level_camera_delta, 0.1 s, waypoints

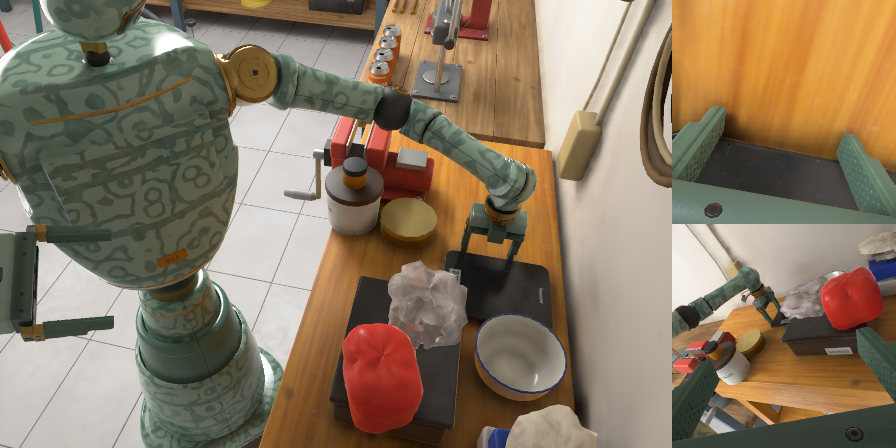R -287 516 407, 92 26 30, 22 28 -93, 110. L 342 861 755, 0 100 0, 97 0 -22, 89. Camera 878, 1 72 70, 100 -1 0

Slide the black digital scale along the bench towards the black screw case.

R500500500 L498500492499500500500
